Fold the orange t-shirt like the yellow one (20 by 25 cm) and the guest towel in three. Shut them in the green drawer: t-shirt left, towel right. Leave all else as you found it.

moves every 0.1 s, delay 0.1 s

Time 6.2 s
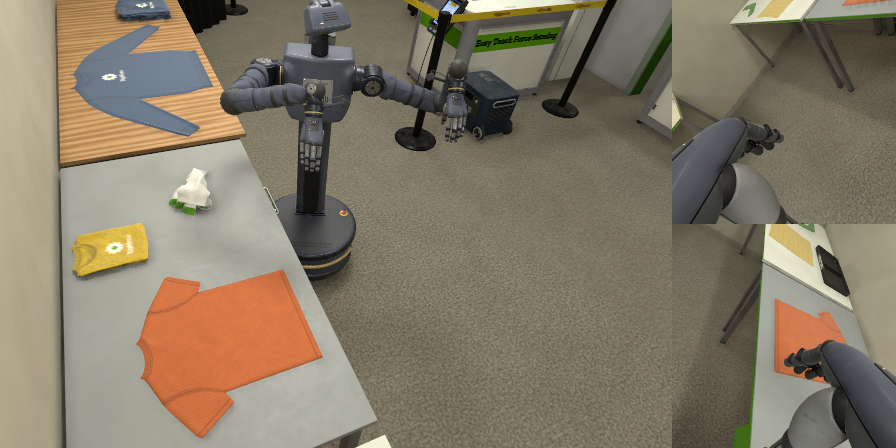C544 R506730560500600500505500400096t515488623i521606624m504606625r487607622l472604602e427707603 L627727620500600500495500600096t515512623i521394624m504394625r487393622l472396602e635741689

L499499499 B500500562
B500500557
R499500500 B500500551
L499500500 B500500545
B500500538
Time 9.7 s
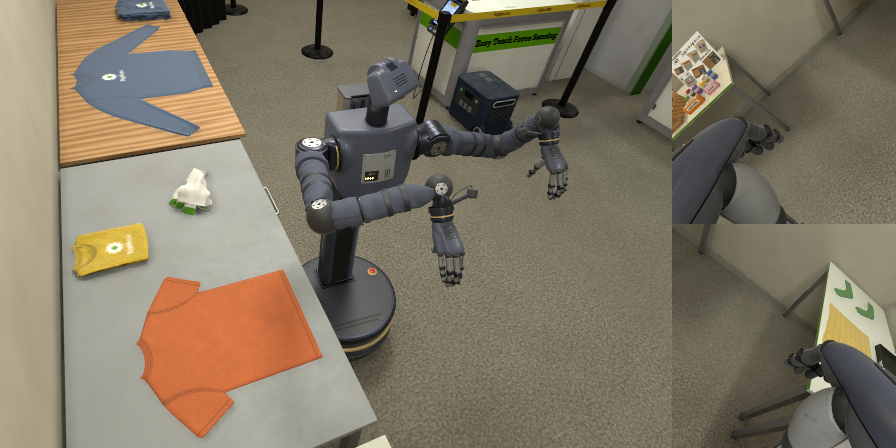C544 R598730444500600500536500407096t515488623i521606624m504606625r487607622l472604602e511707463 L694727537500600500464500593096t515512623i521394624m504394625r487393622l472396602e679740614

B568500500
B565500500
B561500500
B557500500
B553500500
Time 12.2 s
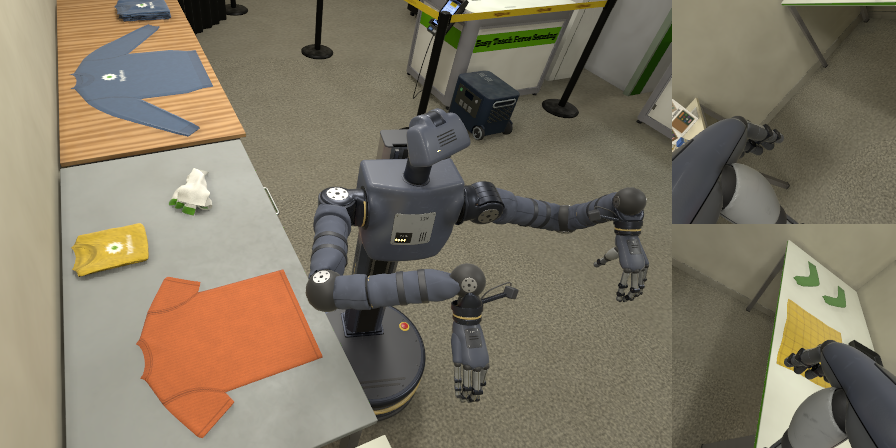C544 R592730368500600500514500401096t515488623i521606624m504606625r487607622l472604602e515707401 L707727437500600500486500599096t515512623i521394624m504394625r487393622l472396602e710740514

L499499500 B510499429
B510499425
B511499422
B511499419
R499500501 L499499500 B512499416
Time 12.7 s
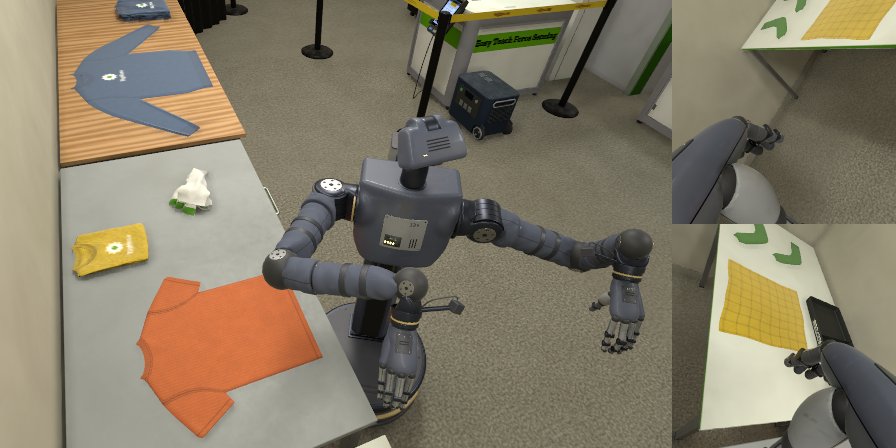C544 R553730362500600500487500401096t515488623i521606624m504606625r487607622l472604602e488707415 L683727398500600500513500599096t515512623i521394624m504394625r487393622l472396602e706740473

B512499415
B512499414
R499500500 B512499413
B512499414
B511499415
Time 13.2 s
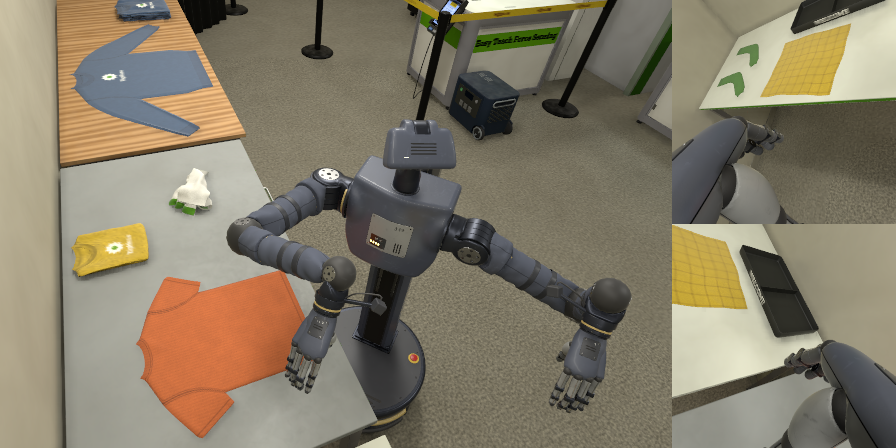C544 R508730369500600500456500410096t515488623i521606624m504606625r487607622l472604602e463708440 L642727362500600500544500590096t515512623i521394624m504394625r487393622l472396602e688739427

B511499416
L500500501 B511499418
B511499421
B511499425
B510499428
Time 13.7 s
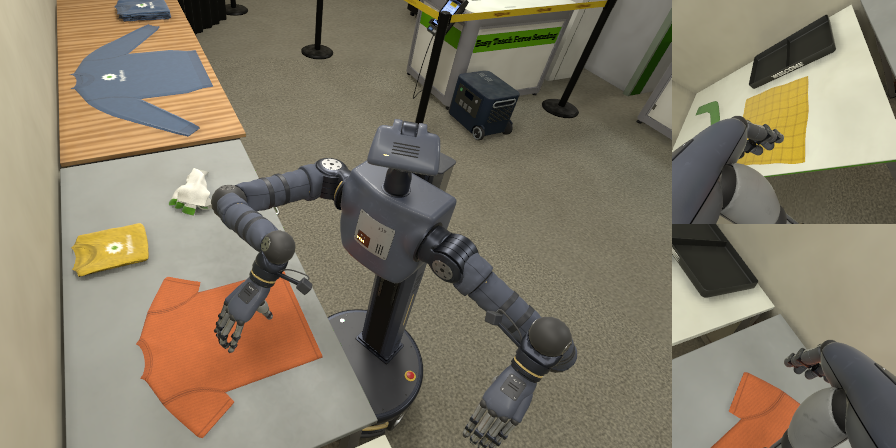C544 R469730389500600500431500427096t515488623i521606624m504606625r487607622l472604602e447708471 L595727342500600500569500573096t515512623i521394624m504394625r487393622l472396602e658740390

B509499433
B509499438
B508499443
R501500499 L501500500 B507499449
B506499455
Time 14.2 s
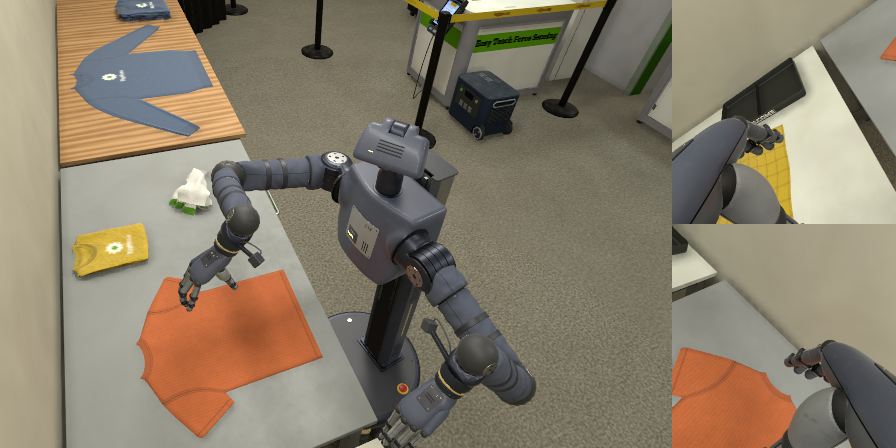C544 R444730412500600500416500445096t515488623i521606624m504606625r487607622l472604602e442708497 L555727337500600500584500555096t515512623i521394624m504394625r487393622l472396602e627740368

B505500462
B504500468
L502499501 B503500475
B503500482
L501500500 B502500489
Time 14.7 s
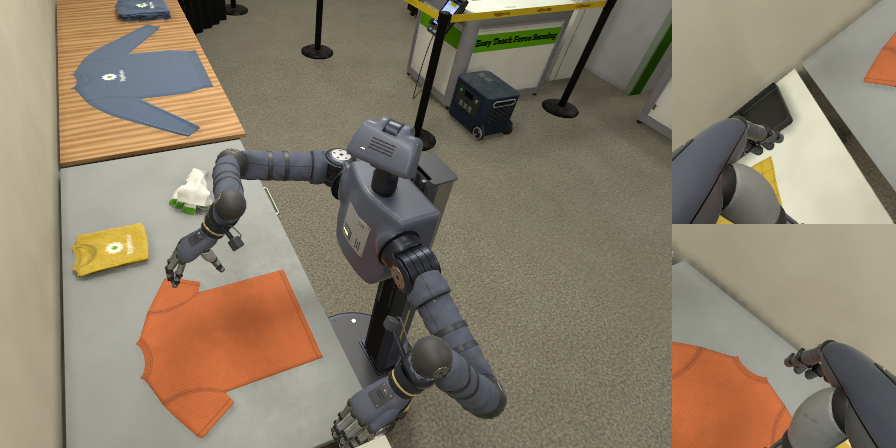C544 R433730426500600500410500456096t515488623i521606624m504606625r487607622l472604602e442708512 L535727338500600500590500544096t515512623i521394624m504394625r487393622l472396602e607740359

R501500499 L501500499
hold
hold
hold
hold
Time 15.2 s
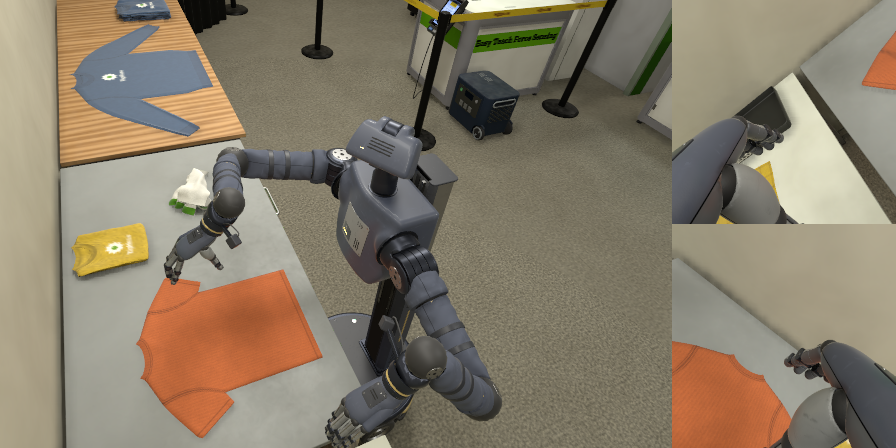C544 R433730427500600500410500457096t515488623i521606624m504606625r487607622l472604602e442708514 L533727338500600500590500543096t515512623i521394624m504394625r487393622l472396602e604740358

hold
hold
R502501499499500498500
R504503498497500496500e499502503
R506505497495501493500e499500504
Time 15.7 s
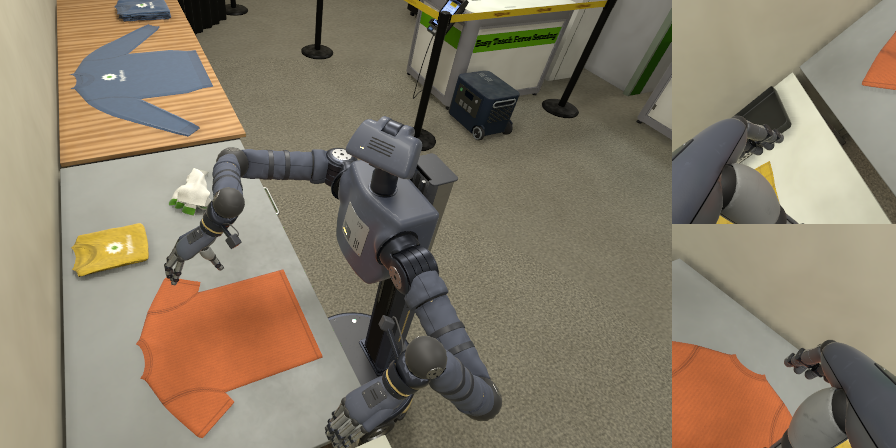C544 R433731427502600499410501457096t515488623i521606624m504606625r487607622l472604602e442708514 L533727338500600500590500543096t515512623i521394624m504394625r487393622l472396602e604740358

R509506495494501491500e499501505
R511506494493502488500e499501505
R514506493491503485500e498504508
R517506492489504482500e498503508
R521505491488505478500e498504510
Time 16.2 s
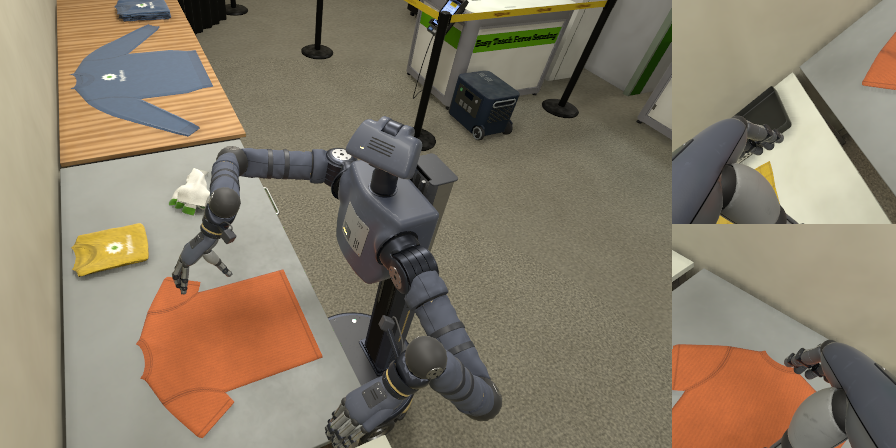C544 R440734423522596485410515459096t515488623i521606624m504606625r487607622l472604602e441709517 L533727338500600500590500543096t515512623i521394624m504394625r487393622l472396602e604740358

R522502491487506475500e498503511
R524498491487508472500e498503512
R524494491487510468500e498504513
R524489491487512465500e498505514
R521483492487515461500e498507517
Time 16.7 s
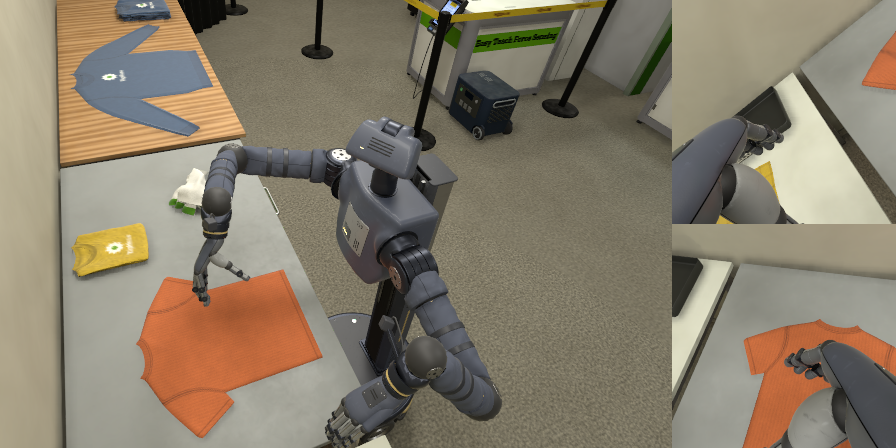C544 R454732417561568459421550465096t515488623i521606624m504606625r487607622l472604602e440710523 L533727338500600500590500543096t515512623i521394624m504394625r487393622l472396602e604740358

R517477493487517458500e498508518
R511473494488518454500e499506520
R503468495490520451500e499506519
R493465496492521448500
R483463498493522445500
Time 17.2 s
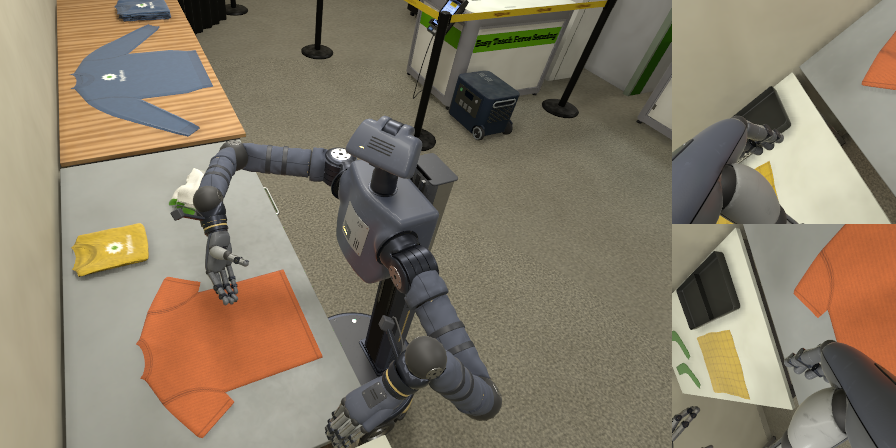C544 R460715412569498427470590469096t515488623i521606624m504606625r487607622l472604602e439714532 L533727338500600500590500543096t515512623i521394624m504394625r487393622l472396602e604740358

R472468502494523442500e501503522 Le500501499
R461470505494523440500e502494525 Le500500498
R450476509495524439500e502501523
R442486513496523436500e502508521
R435497518496523434500e503507521
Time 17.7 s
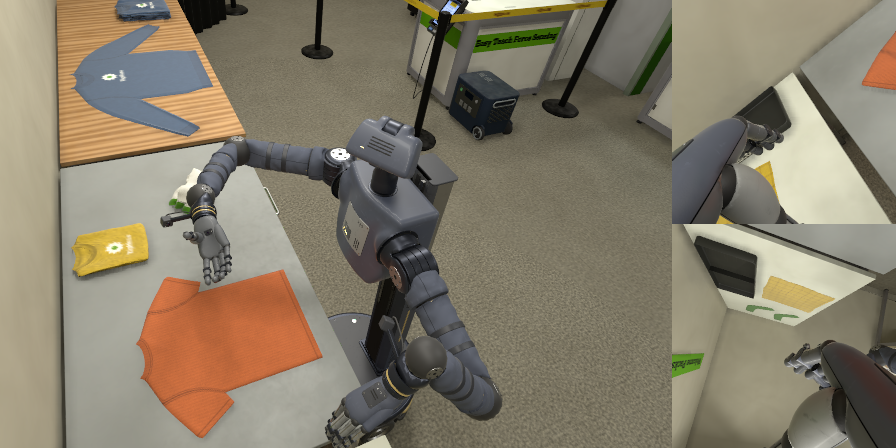C544 R438698413497449414552572455096t515488623i521606624m504606625r487607622l472604602e440717542 L533727338500600500590500543096t515512623i521394624m504394625r487393622l472396602e604740358

R430511522495525432500
R430525526494527430500
R435538530493527430500
R444548531492528433500
R454555532492529438500e502505507
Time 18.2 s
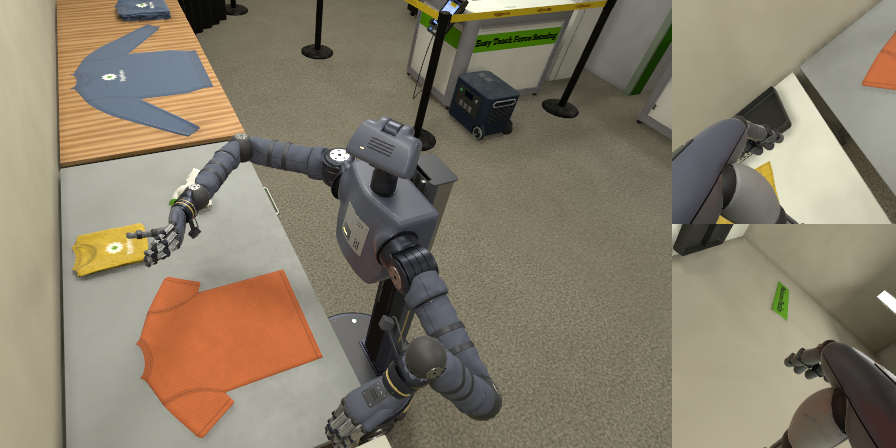C544 R399711428420502440558481421096t515488623i521606624m504606625r487607622l472604602e442720552 L533727338500600500590500543096t515512623i521394624m504394625r487393622l472396602e604740358

R465558531492529443500e502503507
R474556531491530449500e501504503
R483555531491531454500e500505499
R490552531492532459500e500505499
R496549530493532464500e500505499
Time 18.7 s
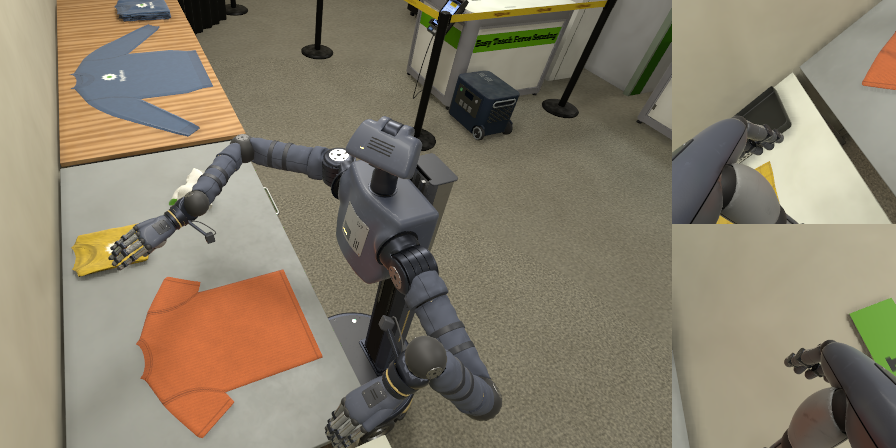C544 R385743446435572477471448419096t515488623i521606624m504606625r487607622l472604602e443723555 L533727338500600500590500543096t515512623i521394624m504394625r487393622l472396602e604740358

R500545529494531468500e500506498
R503541528495531472500e499503496
R506536528496530476500e499502496
R509532527498528480500e499502496
R510527525499526483500e500504498
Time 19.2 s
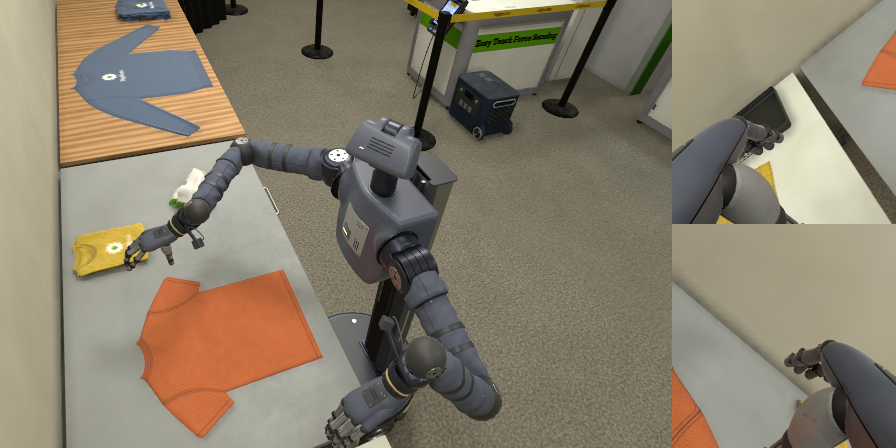C544 R387767462474596493413473459096t515488623i521606624m504606625r487607622l472604602e443725554 L533727338500600500590500543096t515512623i521394624m504394625r487393622l472396602e604740358

R510523522499524486500e500504498
R509519520500521488500e499501496
R509516518501518491500e499500497
R508512516501516493500
R507509513501513494500
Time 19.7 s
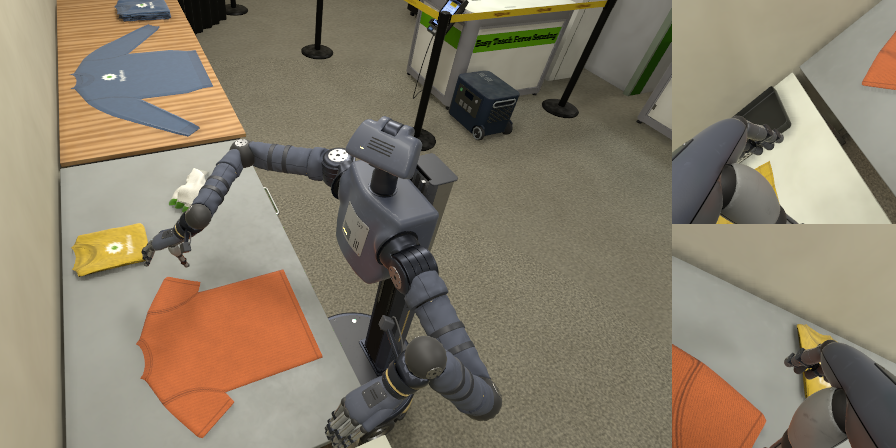C544 R393778473494600498400494497096t515488623i521606624m504606625r487607622l472604602e442727553 L533727338500600500590500543096t515512623i521394624m504394625r487393622l472396602e604740358

R505507509501509496500
R503504506501505497500
R501502503501503499500
hold
R501500500500500500500
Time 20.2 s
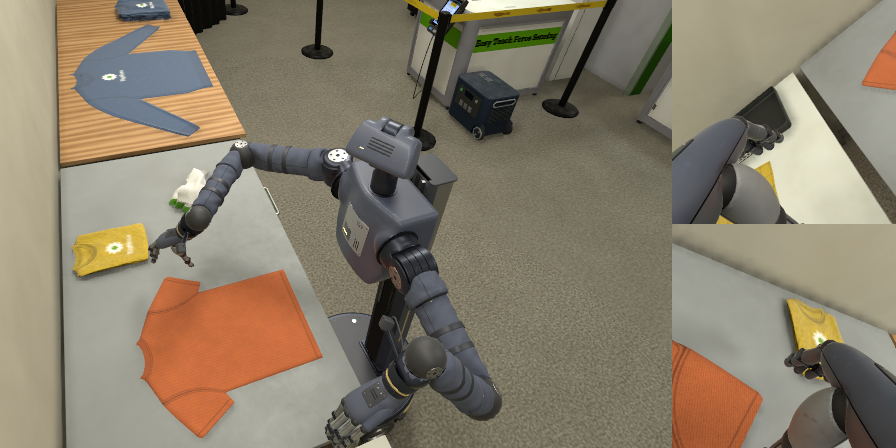C544 R395781477500600500401500510096t515488623i521606624m504606625r487607622l472604602e443728553 L533727338500600500590500543096t515512623i521394624m504394625r487393622l472396602e604740358

hold
R500500500
hold
L499502500501500500500
L498505500502499500500
L497509501504498500500
L496512502506497501500e496511502
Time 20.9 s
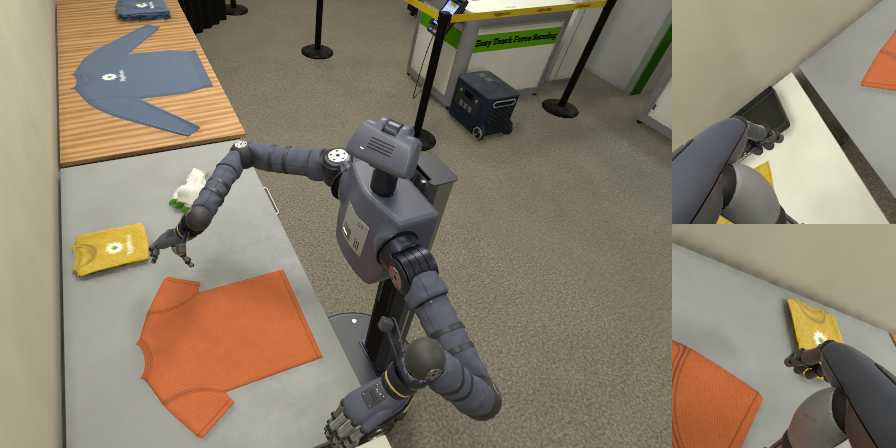C544 R395781477500600500400500510096t515488623i521606624m504606625r487607622l472604602e442728553 L533728338500600501590499544096t515512623i521394624m504394625r487393622l472396602e604740358

L493516502507496501500e492515502
L490520503509496501500e491516502
L488523505510496500500e490517502
L485526508512495500500e489520503
L481528511513495500500e486521504
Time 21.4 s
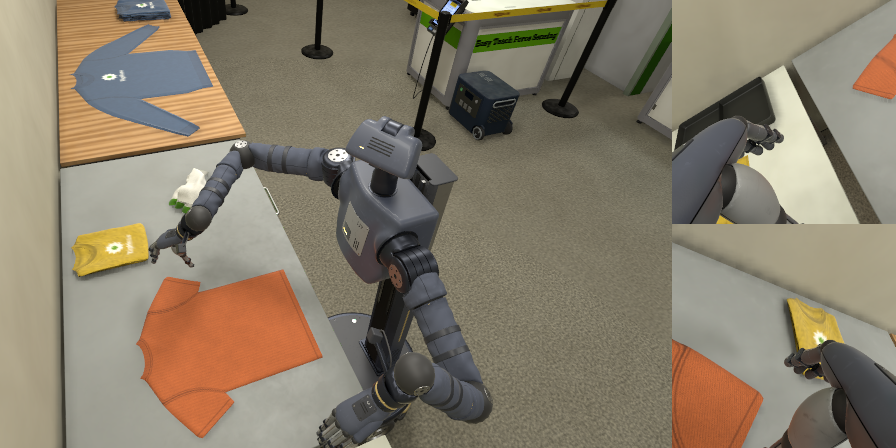C544 R395781477500600500400500510096t515488623i521606624m504606625r487607622l472604602e443728553 L529737341499599516587493549096t515512623i521394624m504394625r487393622l472396602e601748359

L477530514514495500500e483523505
L473531518515496500500e479525506
L469531523515496499500e476525506
L464530528515497498500e472525507
L460528534515498498500e467524508
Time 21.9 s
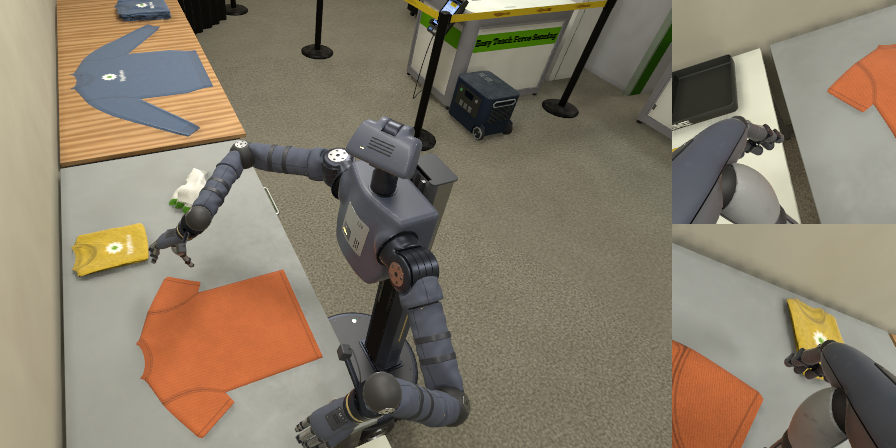C544 R395781477500600500400500510096t515488623i521606624m504606625r487607622l472604602e443728553 L516753350497591541583479552096t515512623i521394624m504394625r487393622l472396602e591760362

L457526540515499498500e464523510
L454522546515500497500e460521511
L452518553513501496500e456518511
L452513560511503495500e453515512
L453509566510504495500
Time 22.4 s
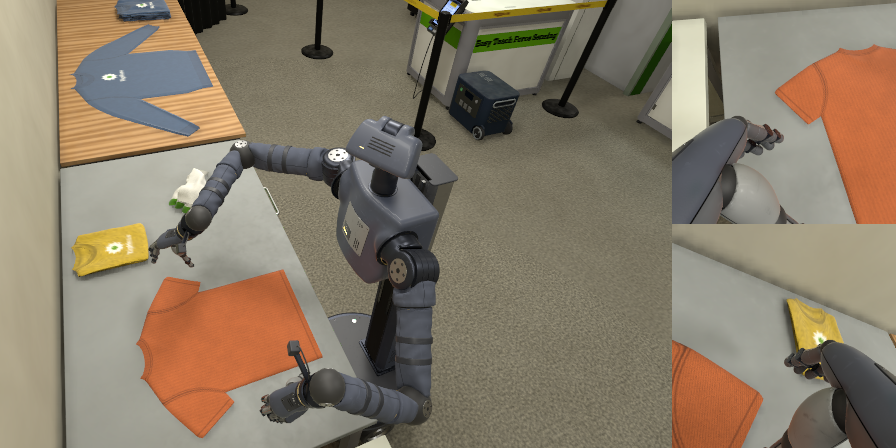C544 R395781477500600500400500510096t515488623i521606624m504606625r487607622l472604602e443728553 L492765373502577564580461545096t515512623i521394624m504394625r487393622l472396602e571771367

L456504570508505495500
L460500575505505494500e448502517
L464496578502506494500e447496517
L470494580500506495500e447492519
L477493581497506496500e448489522
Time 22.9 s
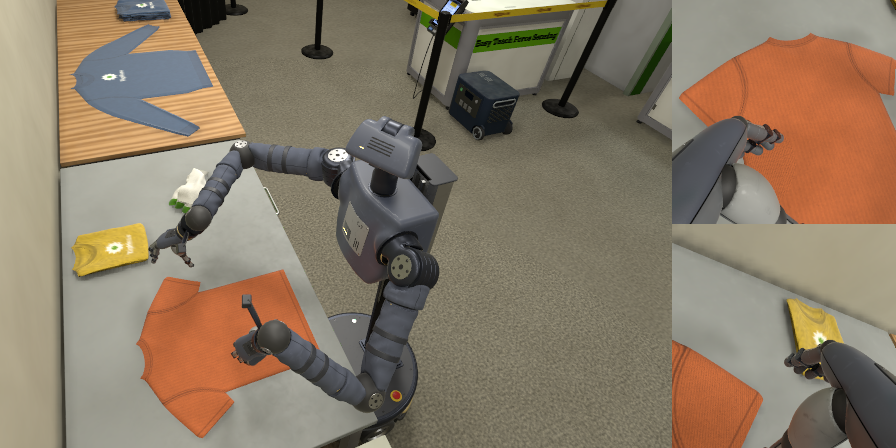C544 R395780477500600500400500510096t515488623i521606624m504606625r487607622l472604602e442728553 L470767412517568571579447532096t515512623i521394624m504394625r487393622l472396602e543773375

L484493581495507497500e450485523
L490493578493507498500e452480524
L497495574490506499500e455477526
L502498569488505500500e459475527
L507501563488504502500e463473527
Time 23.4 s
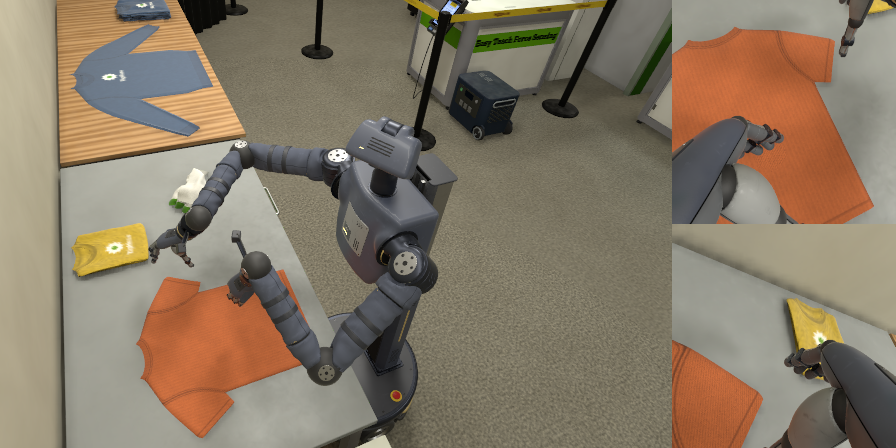C544 R395780477500600500400500510096t515488623i521606624m504606625r487607622l472604602e442728553 L463764453529574560579446528096t515512623i521394624m504394625r487393622l472396602e516764388

L510504556487503503500e467472526
L512506549486503505500e470471527
L512509542486503506500e474470527
L513511536486502507500e478471527
L512513529486501507500e481473526
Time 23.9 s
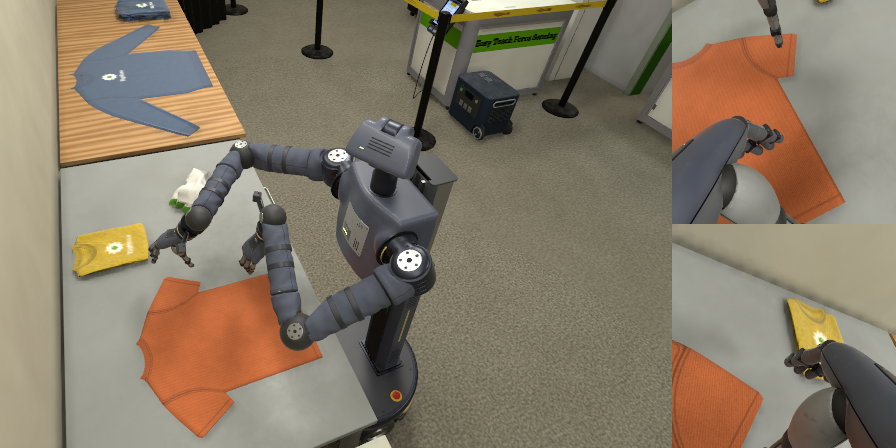C544 R395781477500600500400500510096t515488623i521606624m504606625r487607622l472604602e442728553 L468767481527588538584459535096t515512623i521394624m504394625r487393622l472396602e499749402

L511513523487501508500e484474525
L509513517488501508500e488477523
L508513513489501509500e490477521
L506512509490501508500e492480519
L505511506491501507500e494484517
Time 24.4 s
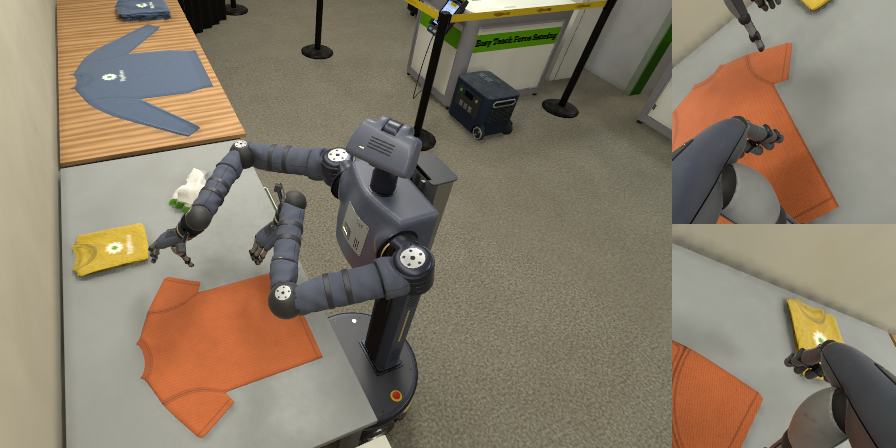C544 R395780477500600500400500510096t515488623i521606624m504606625r487607622l472604602e442728553 L473775492514598515589481541096t515512623i521394624m504394625r487393622l472396602e491735415

L503509503493501507500e496486514
L502508502494501506500e497489512
L501506501495500505500e498491511
L501504500496500504500e498492507
L501502500e499495504
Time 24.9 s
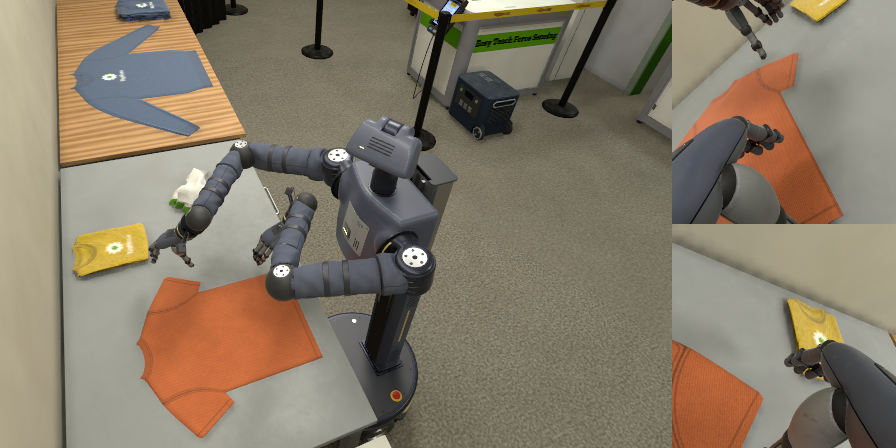C544 R395781477500600500400500510096t515488623i521606624m504606625r487607622l472604602e443727553 L474780494502600502591497541096t515512623i521394624m504394625r487393622l472396602e489729423

Le500499503
L500500500
hold
hold
Rt500501500i500499500m500499500r500499500 Lt500499500i500501500m500501500r500501500
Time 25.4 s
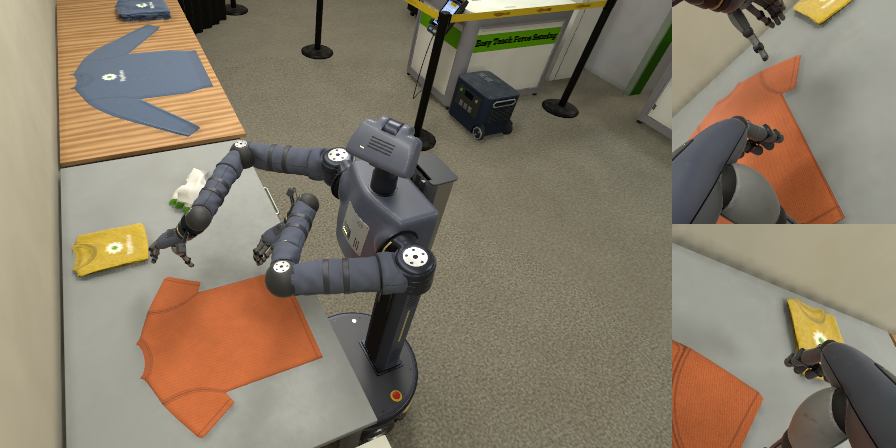C544 R395781477500600500400500510096t515488623i521606624m504606625r487607622l472604602e443727553 L474780493500600500591500541096t515512623i521394624m504394625r487393622l472396602e488727424

R500501500l500499500 L500501500l500501500
R500502500t500502501i500498501m500497500r500498500l500498501 L500503500t500498501i500502501m500502500r500503500l500502501
R500504500m500498500 L500505500m500502500r500502500
R500505500t500503501i500497501m500496500r500496500l500499501 L501505500t500497501i500503501m500504500r500504500l500501501e501509500
R500507500r500497500l500497502 L501506500l500502502e502515499
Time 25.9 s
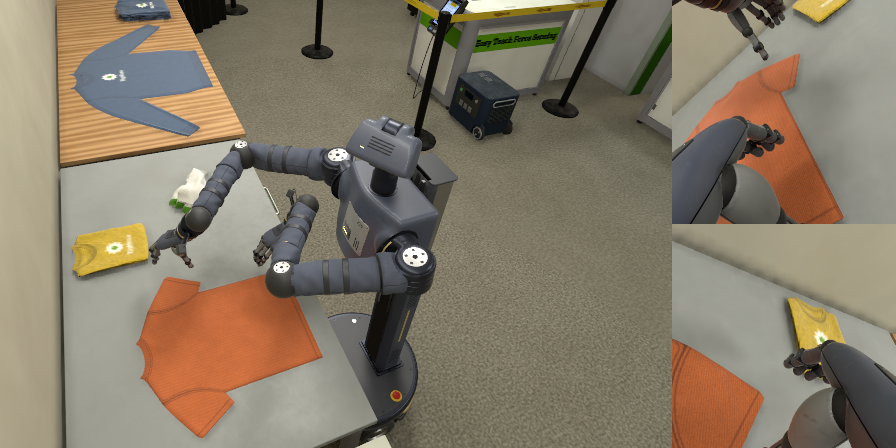C544 R395782477500600500400500510096t515490624i521603625m504604625r488604622l472603603e443728553 L474782493500600500591500541096t515510624i521397625m504396625r488396622l472397603e488728424

R501507499t500505500i500496500m500496500r500497500l500499501 L500507499t500495500i500504500m500504500r500504500l500501501e502514498
R501508499t500505501i500498500m500499500r500497500l500497502 L500508499t500495501i500502500m500501500l500503502e503514500
R500508499t500512502i500495501m500497500r500495500l500496502 L500509499t500489502i500505501m500503500r500505500l500504502e503514500
R500508500t500502500i500499500m500499500 L500509500t500498500i500501500m500501500e503513500
R500509500t500508501i500495501m500497500r500495500l501497502 L500509500t500491501i500505501m500503500r500504500l501504502e503513500
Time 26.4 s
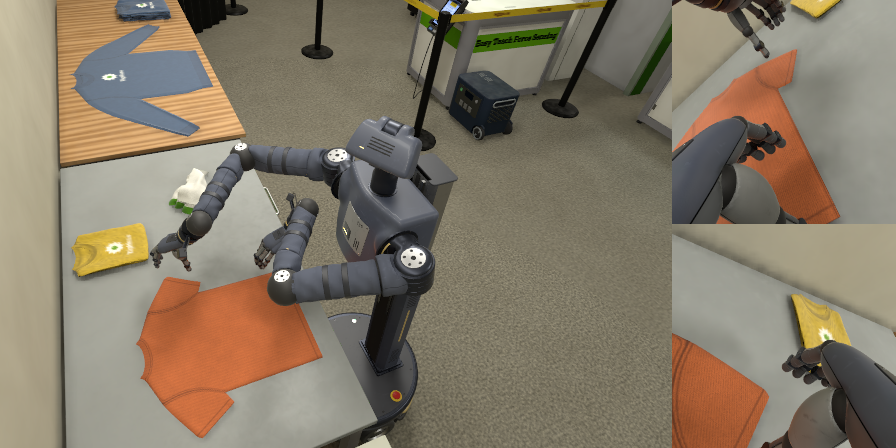C544 R395786477500600500400500510083t515500626i521597626m504599625r488598622l472598606e443730553 L474786493500600500591500541083t515500626i521403626m504401625r488403622l472402606e490735424

R500509500t500497499i500500499m500497500r500497500 L500508500t500503499i500500499m500503500r500503500l501500500e503512499
R500509500t500500499i500498499m500495500r500495500l500496502 L500508499t500500499i500502499m500505500r500505500l500502501e504514499
R500508500t500499499i500498499m500495500l500498501 L500508499i500502499m500505500l500504502e504514499
R501508500t500502499i500495500m500495500r500495500l500496501 L501509500t500498499i500505500m500505500r500505500e504513500
R501509500t500504500i500494500m500495500l500497501 L501509500t500496500i500506500m500505500l500504502e504512500
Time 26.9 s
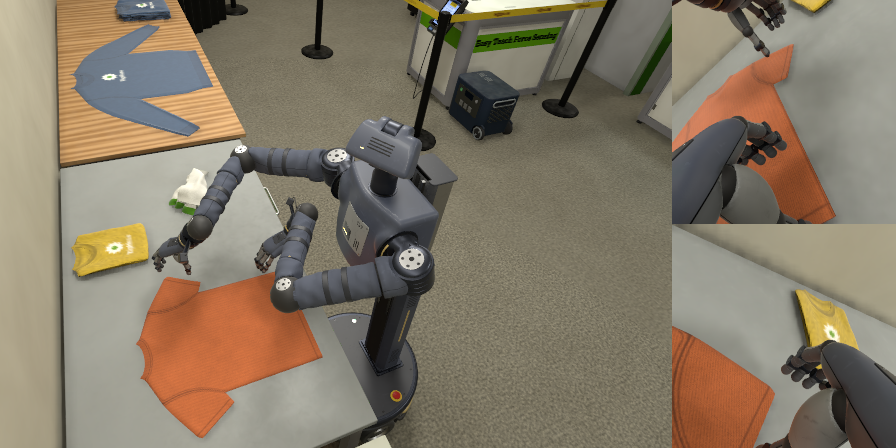C544 R395791477500600500400500510077t515501625i521593625m504593625r488591622l472593608e443732552 L474791493500600500591500541077t515499625i521407625m504407625r488409622l472406608e491742423

R500509500t500505500i500494500m500495500r500495500l500496501 L500509500t500495500i500506500m500505500r500505500l500503501e504511500
R499508499t500505500i500495500m500495500 L500509500t500495500i500505500m500505500l500505501e505513500
R500508499t500504500i500494500m500495500r500495500l500495500 L500508499t500495500i500506500m500505500r500505500l500504500e505513500
R501508500t500504500m500495500l500497500 L501508499t500495500m500505500l500501499e505513499
R500509500t500505500i500495500m500495500r500495500l500496500 L500508500t500495500i500505500m500505500r500505500l499499499e505512500
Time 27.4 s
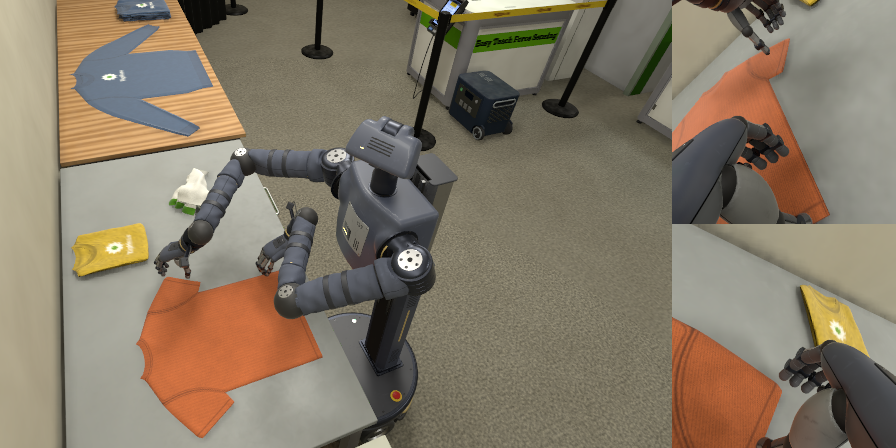C544 R395795477500600500400500510062t515508624i521584625m504585625r488584622l473585609e443734552 L474795493500600500591500541062t515492624i521416625m504415625r488416622l473417611e494749423

R500508500m500495500 L500509500t500496500m500505500l499497498e506512500
R500508500t500504500i500495500m500495500r500495500l500495500 L500509500t500496500m500501500r500504500l499501498e506512500
R500508500t500504500m500496500l500497500 L500509499t500485498i500508499m500504499r500503500l499503498e506512500
R500508500t500504500i500496500m500496500r500496500l500496500 L501508500t500496500i500505500m500505500r500504500l500499498e506512500
R500507500t500504500 L500506500500500501500t500498500l500502499e505510500
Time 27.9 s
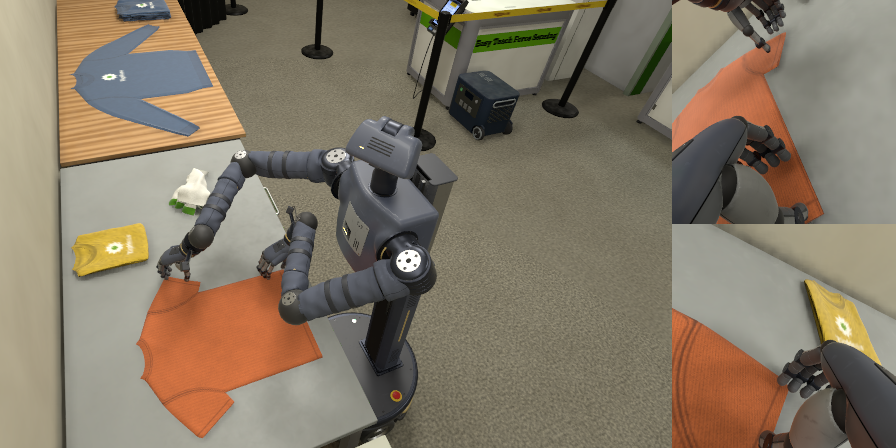C544 R395800477500600500400500510049t515514624i521577625m504578625r488578622l473580609e443736551 L474800493500600500591500541042t515480624i521424625m504421625r488422622l473420609e497755423

R500506500t500503500i500498500m500499500r500498500l500498500 L500505500t500498500i500501500m500501500r500503500l500504500e505510500
R501504500t500512498i500494499m500497499l500499500 L500505500t500500501i500501500m500502500l500503500e506510500
R501503499t500502500i500499500m500499500 L500504500t500497500i500502500m500501500l500502500e506509500
Rt500508499i500495500m500497500 Lt500501500i500500501
Rt500497501i500502501m500500501
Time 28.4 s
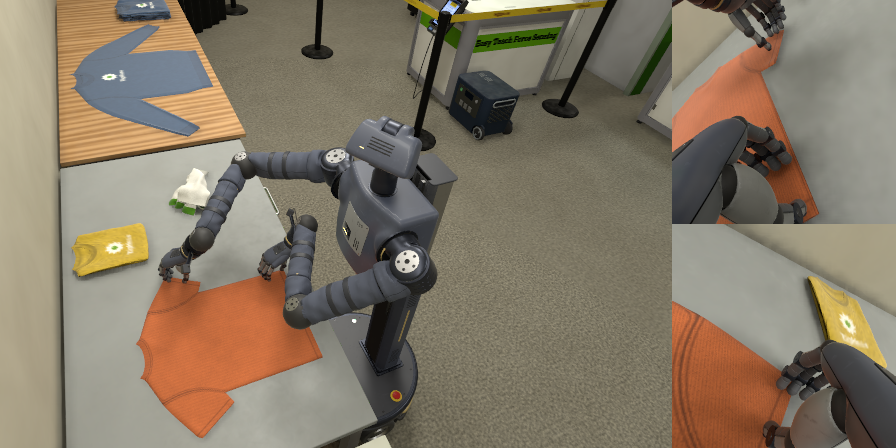C544 R395802477500600500400500510037t515522624i521573625m504574625r488576622l472577609e444737551 L474802493500600500591500541038t515479624i521426625m504425625r488425622l473423609e500761423

Ri500502500
hold
R500500500t500498500 L501500500i500500499
R500501500 L501501500
R500503500
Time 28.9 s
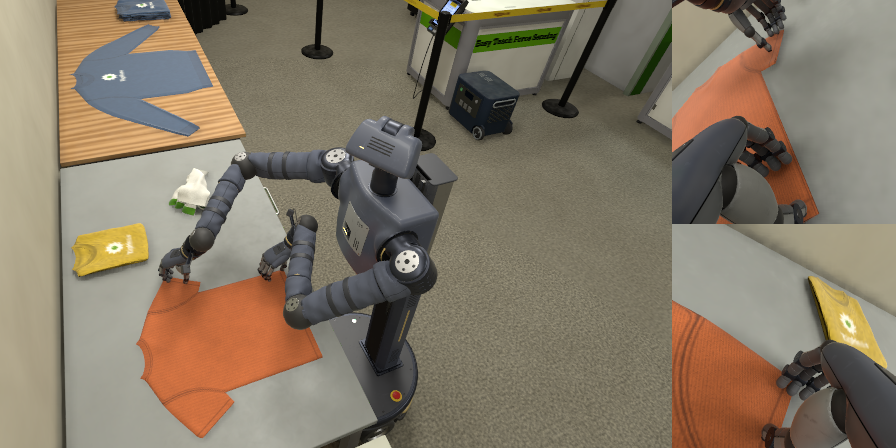C544 R395803477500600500400500510039t515520624i521574625m504574626r488576622l472577609e444737551 L474803493500600500591500541040t515480624i521426625m504425625r488425622l473423609e500761423

R500503500 L500501500
R500503500 L500501500
R500503500 L500501500
R500504500 L500501499
R500504500 L500501499
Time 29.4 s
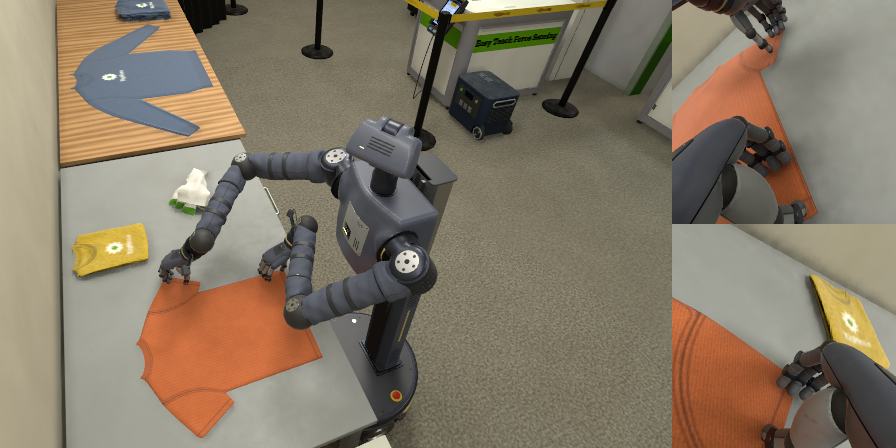C544 R395804477500600500400500510040t515519624i521574625m504574626r488576622l472577609e444738550 L474803493500600500591500541040t515480624i521426625m504425625r488425622l473423609e500761423

R501504500 L500501500
R501504500m500501500
L500501500
hold
L500501500
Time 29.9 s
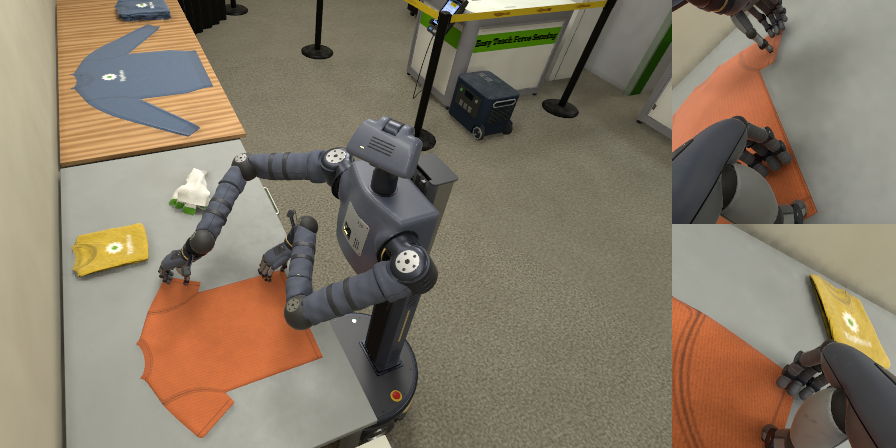C544 R395805477499600500400499510040t515519624i521574625m504574625r488576622l472577609e444738550 L474804493500600500591500541040t515480624i521426625m504425625r488425622l473423609e500761423

Rm499501500 L499501500
hold
Rm500502500
Ri501500501
Rm500501501
R500505501m500501501
L500501500
R501505500i500501500 L500502500
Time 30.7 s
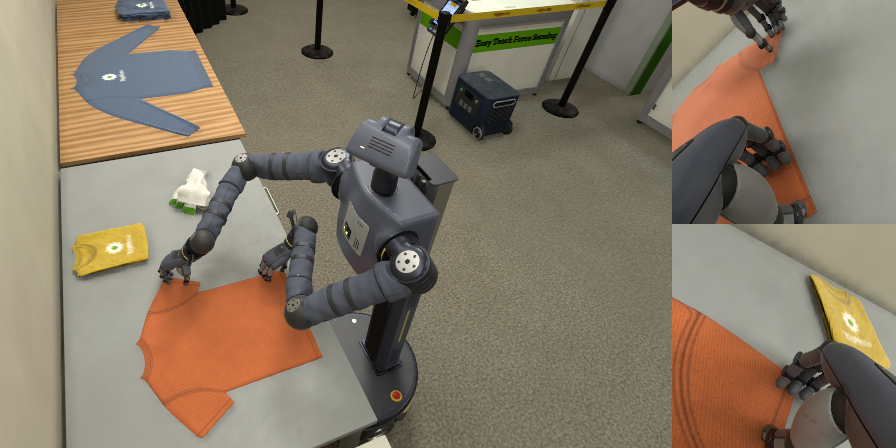C544 R395805477499600500400499510040t515519624i521573626m504574625r488576622l472577609e444738550 L474804493499600500591500541040t515480624i521426625m504425625r488425622l473423609e500762423

hold
Ri500502500
R501504501 L499501499
hold
L499501500
Rt500499501m500500501 Lm500501500
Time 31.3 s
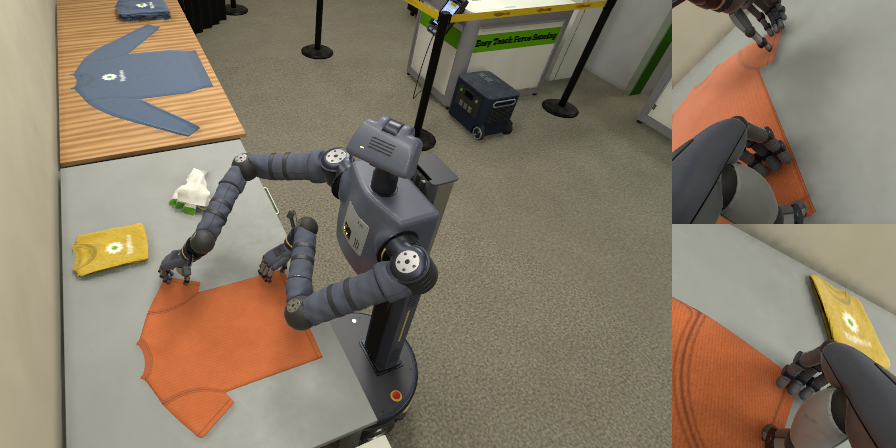C544 R395805477499600500400499510040t515520624i521574626m504575625r488576622l472577609e444738550 L474805493500600500591500541040t515480624i521426625m504425625r488425622l473423609e501762423

L500502500
R500505500 Lt500501500
Rt500501500i500499500m500499500r500496500l500496500 Lt500498500i500503500m500503500r500502500l500502500
R502505500t501506499i500497500m500498500r500493500l500493500 L498502499t500493499m500501500r500505500l500505500
R503504501t501512498i500494499m500497499 L497502499t501484497i500507499m500504499
R504504501t502520495i500490498m500494498r500496500l500496500 L496502498t502474492i500512497m500507498r500504500l500504500
R504504501t502526492i500486497m500492498r500497500l500497500 L496501498t503472490i500515496m500509498r500503500l500503500
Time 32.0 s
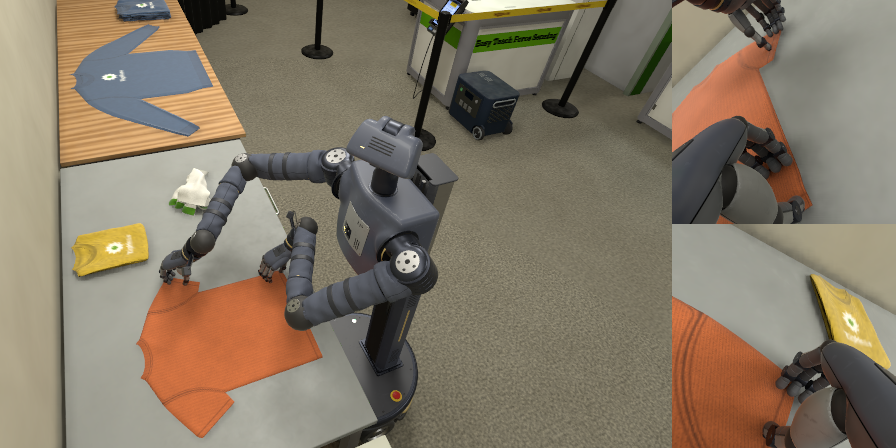C544 R395805476499600500400499510032t515525624i521572625m504572625r488569622l472571609e444738550 L474805493500600500591500541029t515473623i521430625m504428625r488430622l472427609e501762423

R503503500t502523492i499487497m500492499r500497500l500497500 L497501499t502481493i500512497m500508499r500504500l500504500
R503502500t502516494i499489497m500493499r500496500l500496500 L498501499t501490497i500508498m500507499r500505500l500505500
R504502500t501508497i500492498m500495499r500495500l500495500 L498501499i499509498r500505500l500505500
R504503500i500491498m500496500r500495500l500495500 L497501499i499510498m500505500r500505500l500505500
R504504500t501507498m500497500r500496500l500496500 L497502499t501492497i499511497r500504500l500504500
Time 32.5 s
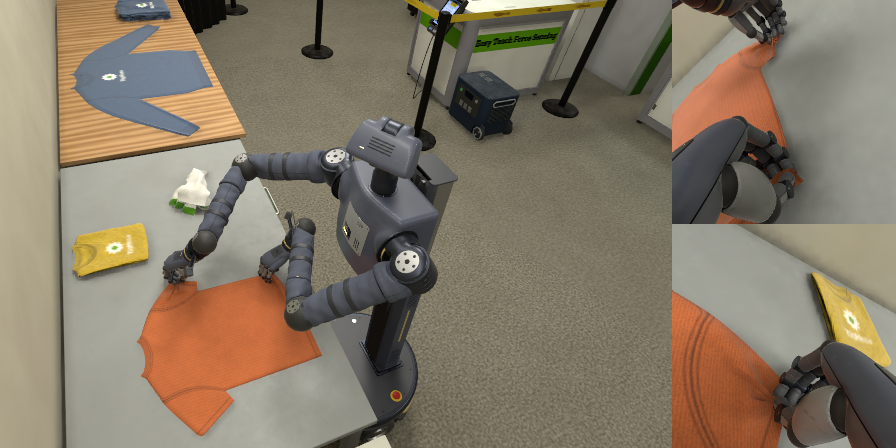C544 R397805477499600500400499510000t517548618i521561623m504561623r488564622l472565609e444739551 L472805492500600500591500541000t517453618i521438623m504438623r488436622l472434609e501762422

R504504500t501510496i499489497m500496500r500497500l500497500 L497503498t501489495i500513496m500505499r500504500l500504500
R504504500t501511495i500488496m500496499r500497500l500497500 L496503498t501488495m500505499
R503505500t501513494i500486496m500496499r500497500 L496503498t502486494i500514495m500505498r500502500l500502500
R503505500t502515493i499485495m500496499l501498500 L496503498t502484493i499515495m500505498r500502500l500502500
R504504500t502516492i499485495m501495499r500498500l501498500 L497503498t501483492m500506498
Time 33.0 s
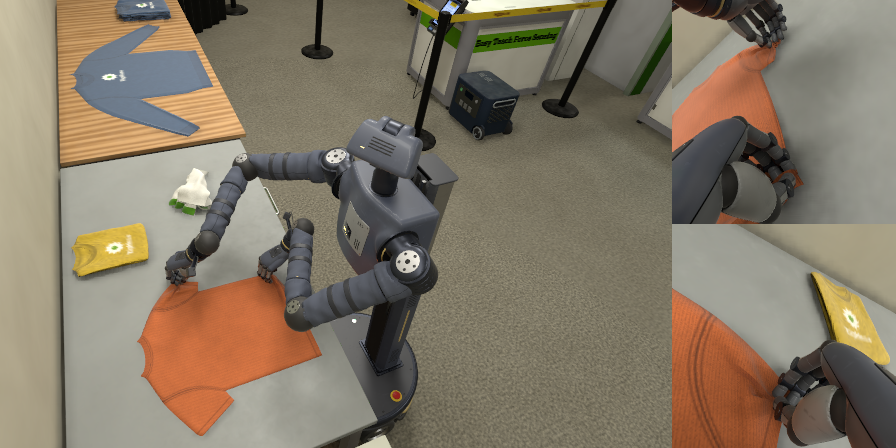C544 R398805476499600499401499510000t517548619i521559624m504557623r488558622l472560609e444739551 L471805492499600500591501541000t517453619i521439624m504442624r488441622l472440609e500761421

Rt502516492i499484494m501495499r500498500l500498500 L497503498i499516494r500502500
Ri499483494r500498500l500498500 Li499517494m501507498l501502500
R502504500t502517491m500495498r500498500l500498500 Lt502482491r500502500
Rt502518491i499482493m500495498r500498500l500498500 L499504499i500518493
Rm500494498r500498500l500498500 Lm500507497l500501500
